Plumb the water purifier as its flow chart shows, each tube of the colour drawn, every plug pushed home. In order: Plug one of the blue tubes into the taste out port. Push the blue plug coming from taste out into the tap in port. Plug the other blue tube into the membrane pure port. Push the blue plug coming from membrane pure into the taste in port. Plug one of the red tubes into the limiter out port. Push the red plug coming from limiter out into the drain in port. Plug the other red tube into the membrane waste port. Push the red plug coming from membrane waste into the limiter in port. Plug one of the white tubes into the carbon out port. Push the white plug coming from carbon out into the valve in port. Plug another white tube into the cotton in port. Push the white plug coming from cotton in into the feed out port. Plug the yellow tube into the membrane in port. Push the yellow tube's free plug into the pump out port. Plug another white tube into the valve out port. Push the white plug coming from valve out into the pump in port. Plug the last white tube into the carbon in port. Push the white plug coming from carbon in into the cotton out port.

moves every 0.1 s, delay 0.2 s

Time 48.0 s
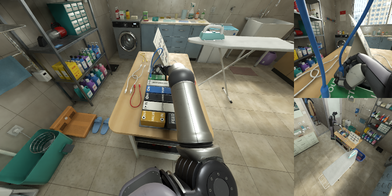C548 R511606419424561521515485598005t515526591i515551592m505537562r492534555e530553320 E472548

Rt501504497i501497497m500500498r500500498
Rt501506497i501495497m500500497
Rr500500497
Rt501507498i501494498m500500497
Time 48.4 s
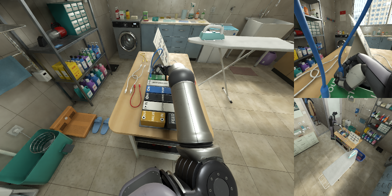C548 R511606419424561521515485598005t514526590i515549591m505537562r492534555e530553320 E472548

Rr500500498
Rm500500497r500500498
Rt500507497i501493497r500500498
hold
Rm500500498r500501498
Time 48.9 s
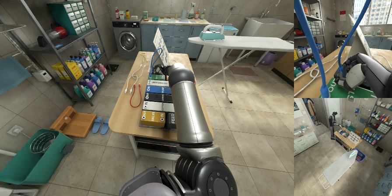C548 R511606419424561521515485598004t515526591i516548592m505537557r492534551e530553320 E472548

hold
R499497499t501512495i502489494m500501498
R500494499t502517491i503484490r500501499
R501486499499501500500t503518490i504484489
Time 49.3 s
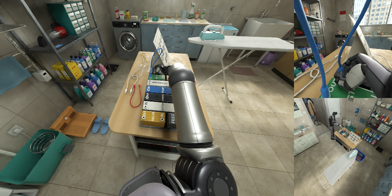C548 R511606419424561521515485598004t514526591i515548592m505537555r492535549e530553320 E472548

R503477498498501501500t503519489i504482488m500500499r500501499
R509472499496503501500
R517474500493506502500t502515492i503486491r500501499
R526484503491509502500t501511495i502490495
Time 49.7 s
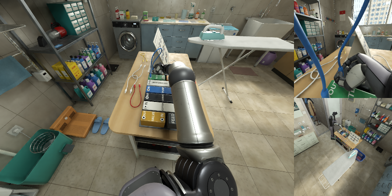C548 R511603419424561521516486598004t515526591i515548592m505538553r492536548e530551320 E472548

R532498506491510502500t501510495i502491495
R531508506493508501500
R524512505496505501500
R514508503498503500500
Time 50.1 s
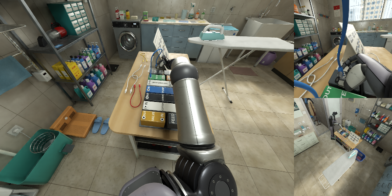C548 R519597420424561522524496597004t514526591i516548593m505538553r492537547e531548319 E472548

R506503501
R502500499500501500500
hold
hold
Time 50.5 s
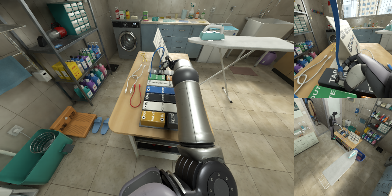C548 R525600421425562523529500596004t514526591i517548593m505538553r492537547e534552320 E472548

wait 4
R499498499
hold
hold
hold
R501504498500500502500
R502509498500500505500
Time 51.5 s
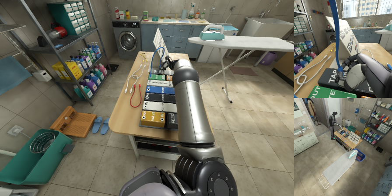C548 R525600422425561523529500596004t514526591i517548593m505538553r492537547e534552320 E472548

R503513498500500505500
R502511499500500504500
R501509499t503510496i501491494
R500506498
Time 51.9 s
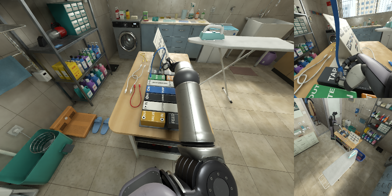C548 R526603421422558523529501596004t514526591i517548593m505538553r492537547e535554321 E472548

hold
hold
hold
hold
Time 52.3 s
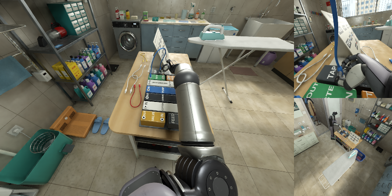C548 R526605421421557523529502596004t516526591i518548592m505538553r492537547e536556321 E472548

hold
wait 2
R498502499502500500500t502514493i500488492
R498505499504500499500t502515493i500487492
R498507499506500498500t502516492i501486491
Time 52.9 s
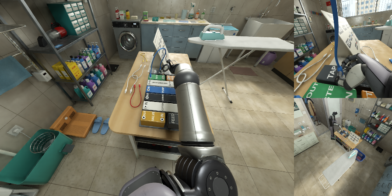C548 R526606421421557523529502596004t516526591i518548592m505538553r492537547e536556321 E472548

R500508499506500498500t502519489i503484489
R501508498505500498500t502521487i504482487
R502508498505500498500t502524485i505480485
R501508499504500498500t501526482i505478482
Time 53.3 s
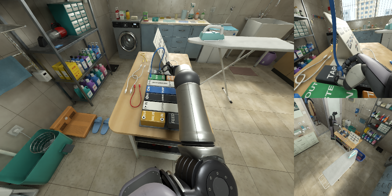C548 R526607422422557527529495595004t517526591i516548592m505538553r492537547e536556322 E472548

R500508499504500498500t501527480i506476480
R499509499504500498500
R498510500504500498500
R498511500503500498500
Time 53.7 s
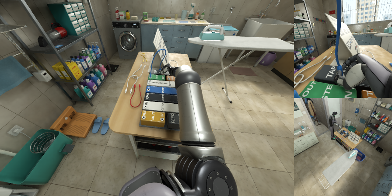C548 R526607422423556530529488595003t519527591i515548592m505538553r492537547e537556322 E472548

R497511500503500498500
R498512500503501498500
R498513499
R499513499501500499500
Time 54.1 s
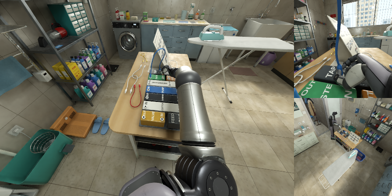C548 R526608422424556533529483594003t520528591i515548592m505538553r492537547e537556322 E472548

R500513500
R499512500501500499500
hold
R498510500501500498500
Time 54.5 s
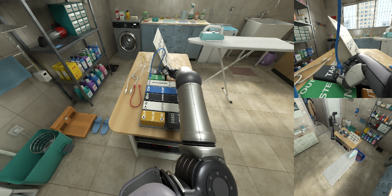C548 R526609422424555535529480594002t522528591i515549592m505538553r492537547e538556322 E472548

R499510499502500498500
R499510498503500497500
R499509498503500498500
Rt497524482i507474477
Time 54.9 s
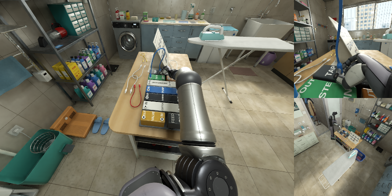C548 R526609422425554537529477593002t522529590i515549593m505538553r492537547e538556322 E472548

hold
hold
R499503499
R499498499500500500500t497518488i505478484
R499497499t499507497i502491496
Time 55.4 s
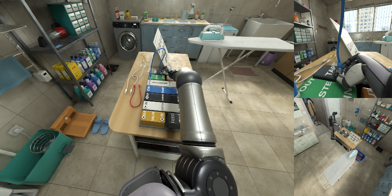C548 R526609422425554538528474592001t522530590i515550593m505538553r492537547e538556322 E472548

Rt500499500i500501500
Rt500498500i500502500
Rt500497499i499504500
Rt500496500i499505500
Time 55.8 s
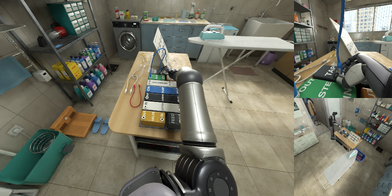C548 R526609421425554538529474592002t522529591i515550593m505538553r492537547e538555321 E472548

Rt496494500i499507499m500499504r500499504
Rt495496501i500504499m500498506r500497505
Rt494497500i500501499m500499507r500498506
Rt496499500m500500505r500499504
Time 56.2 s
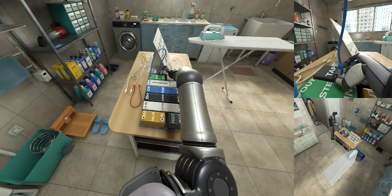C548 R526608421425554538528474592009t521525590i514556593m505537554r492536548e538555321 E472548

R501498498t497498500i500501499m500501503r500500503
R505496497m500501502r500500502
R510493495i500501500
R514492495m500500501
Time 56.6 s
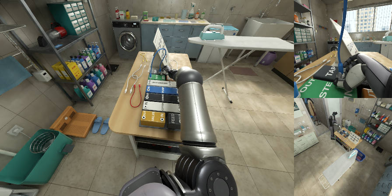C548 R526608421425554538528474592012t515522590i514557592m505536561r492534554e538555321 E472548

R514491494
R510494496
hold
hold
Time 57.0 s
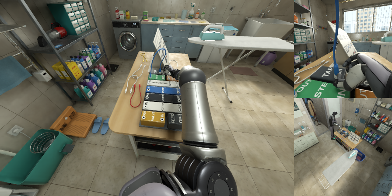C548 R530606420425554538529474592014t515521591i514558592m505537562r492534555e540553320 E472548

hold
R498498500497500502500
R497498500492500504500
R496498501487500506500
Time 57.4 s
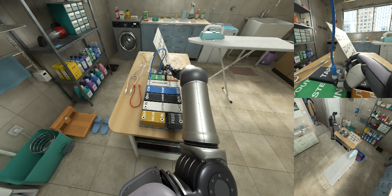C548 R531606419425554538528474592014t515521591i514558592m505537562r492534555e541552320 E472548

R495498502485500506500
R491498503487500505500
R488499504491500504500
R486501503
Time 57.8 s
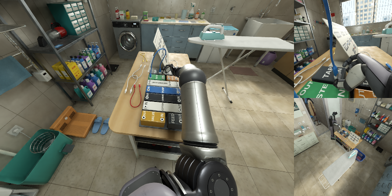C548 R530605420421554530530490595014t515521591i514558592m505537562r492534555e540553320 E472548

R488501503
R491500501
hold
hold
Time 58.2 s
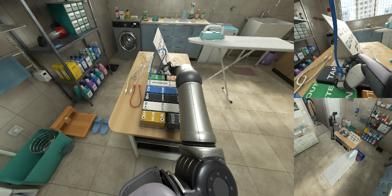C548 R526606421420553527530496595014t515521591i514558592m505537562r492534555e538555321 E472548

Rt500504500i501496500
Rt500505500i501495500
R500499499i500495500
Ri500495500
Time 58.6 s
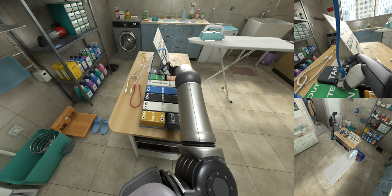C548 R525606421420553527530496595011t515523591i515556592m505537562r492534555e537555321 E472548

Ri500495500
Rt500502500i501495500
Rt500503500i501495500
Rt500500499i500498499
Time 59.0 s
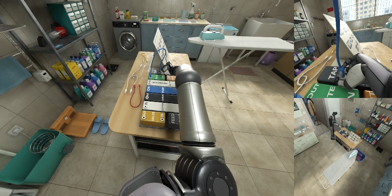C548 R525606421420553527530496595005t515526591i515550592m505537562r492534555e537555321 E472548

Rt500504497i501495496m500500498r500500498
Rt501508495i502492494m500500497
Rr500500498
R500498499499500503500t501510496i501491496m500500497r500500498
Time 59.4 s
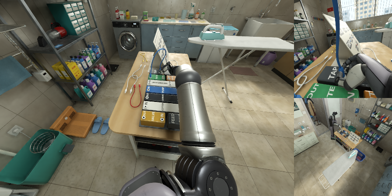C548 R525606421420553527530496595004t515526590i516549591m505537561r492534554e537555321 E472548

R501498499497500505500r500500498
R501498499497500505500m500500497r500500498
R501499499r500500498
hold
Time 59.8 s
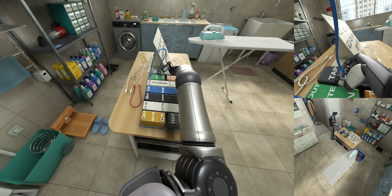C548 R525606421418551526530499595004t514527590i515549592m505537558r492534552e538556321 E472548

Rm500500498r500500498
hold
R500499499501500500500t502512494i503488493m500500498r500501498
R499500499502500499500t503520488i504481486m500501499r500501499
R499501499504500499500t504525483i506477481m500501499r500501499
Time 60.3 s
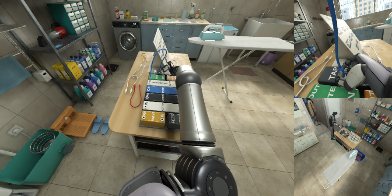C548 R525606421417550526530500595003t514527590i515549592m505537555r492534549e538557321 E472548

R499503499505500498500r500501499
R500504499506500498500t504526482i506476480m500500499
R501506498506500498500
R502507498505500498500
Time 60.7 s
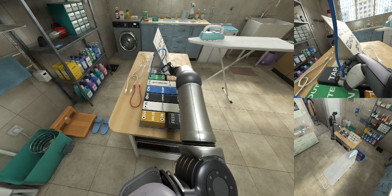C548 R525606422418550528530495595004t515527591i515548592m505538554r492536547e538557321 E472548

R502508498504500499500
R501508499504500499500
R499509499504500499500
R498509499504500498500
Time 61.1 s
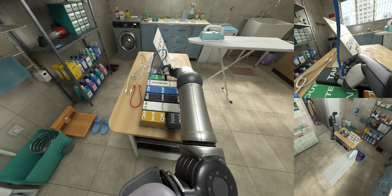C548 R526607422419549531530489595003t518528591i515548592m505537553r492536547e539557322 E472548

R497510499503500498500
R497510498503500498500
R498510498503500498500
R499511498
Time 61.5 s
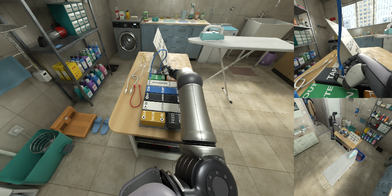C548 R525607422419548534529483594002t520529590i515549592m505537553r492536547e540558322 E472548

R501511498501500499500t498523483
R501511498500500499500
R501511499500500499500
R501511499500500499500
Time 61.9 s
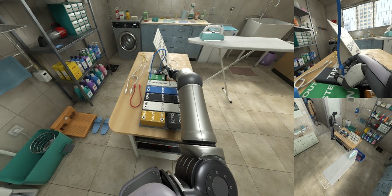C548 R525608422420548536529479593001t520530590i515549592m505537553r492536547e540558322 E472548

R500509499501500499500
R500508498502501498500
R500508497503501498500
R501508497503500498500
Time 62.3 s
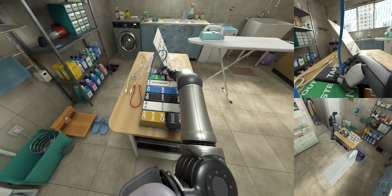C548 R525608422420548536529477593001t520530590i515549592m505537553r492536547e540559322 E472548

hold
hold
hold
R500502498500500500500
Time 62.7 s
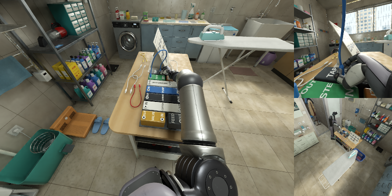C548 R525609422421547538528473592000t521530590i515549592m505537553r492536547e540559322 E472548

R499498499t499518489i505479486
R499497499t499507497i501492497
Rt500499500i500501500
Rt500498499i500502500
Rt500497499i500503499
